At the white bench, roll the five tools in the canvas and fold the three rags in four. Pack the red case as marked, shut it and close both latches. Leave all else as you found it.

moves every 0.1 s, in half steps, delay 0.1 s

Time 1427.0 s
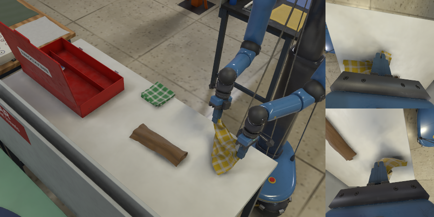C546 R569797513487594469582528551002e616755599 L592800467487598486429481432003e669748515

R483452466493522499500 L505450478491494511500
R481452467493520499500 L506450477491496511500
R483452466494520501500 L504452475491496508500
R483452466494522501500 L502450476491496508500
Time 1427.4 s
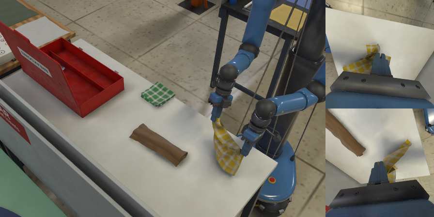C546 R565786505482593467589530535002e613754592 L593789462480596478434470431003e672749516

R482452465493522499500 L502450476491496508500
R480452464490522497500 L503450474492498507500
R479454465491522495500 L500450472493498505500
R479454465491524495500 L497450472495500506500
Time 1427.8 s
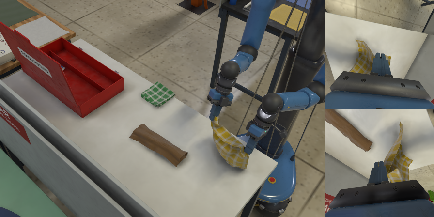C546 R561776497477591465594531518002e609752584 L594778456475593472437462432003e672749515

R479454465491524495500 L497452472495500506500
R479454465491522495500 L500452472493500505500
R480454464490522497500 L500450472493500505500
R481454467490524497500 L498450473495500503500
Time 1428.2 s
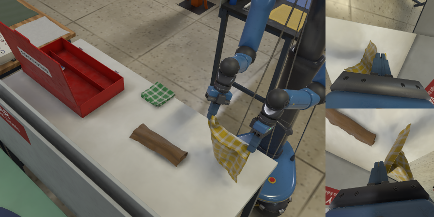C546 R556765489474589463596528499002e604748575 L593767449471590468439457433003e669747511

R481456469491522495500 L498452473495500503500
R482460471491520495500 L499458476496500505500
R486468476493516497500 L499466482496500505500
R489476481494512498500 L498474486
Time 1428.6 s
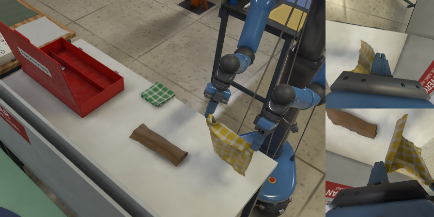C546 R551755481470587462595523478002e600743565 L593755443468588464441452435003e666744506

R495486491 L499486492
R498494499500502500500 L501496498499500502500
hold
R502500501
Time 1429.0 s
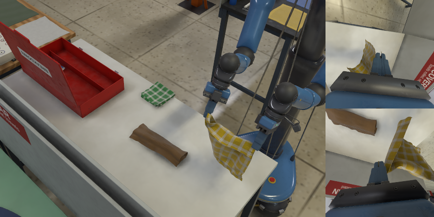C546 R550752479469587462594522474002e599742564 L593753441467587463441451436003e666744506

hold
hold
hold
hold
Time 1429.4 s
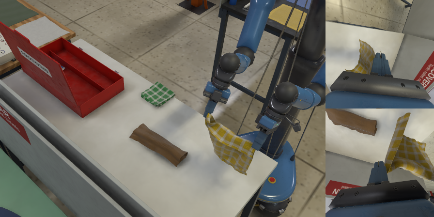C546 R550752479469587462594522474002e599742564 L593753442467587463441450436003e666744506

hold
hold
hold
hold
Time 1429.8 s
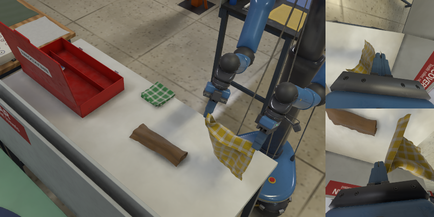C546 R550752479469587462594522474002e599742564 L593753442467587463441451436003e666744506

hold
hold
hold
hold
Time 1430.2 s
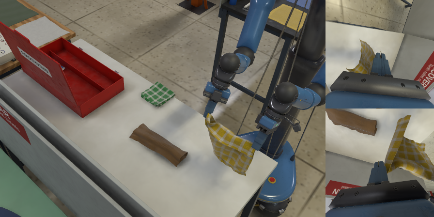C546 R550752479469587462594522474002e599742564 L593753442467587463441451436003e666744506

hold
hold
hold
hold
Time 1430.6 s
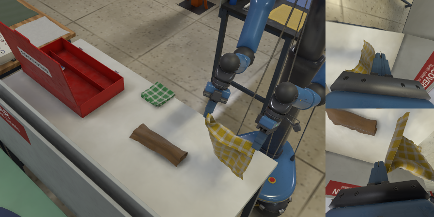C546 R550752479469587462594522474002e599742564 L593753442467587463441451436003e666744506

hold
hold
hold
hold
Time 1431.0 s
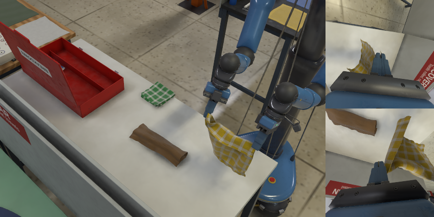C546 R550752479469587462594522474002e599742564 L593753442467587463441451436003e666744506

hold
hold
hold
hold
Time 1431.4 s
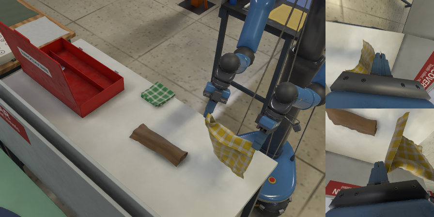C546 R550752479469587462594522474002e599742564 L593753442467587463441451436003e666744506

hold
hold
hold
hold
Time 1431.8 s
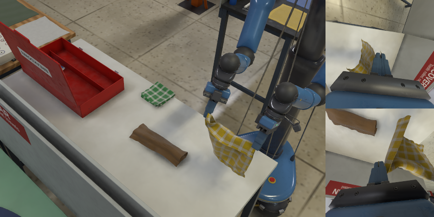C546 R550752479469587462594522474002e599742564 L593753442467587463441451436003e666744506

hold
hold
hold
hold
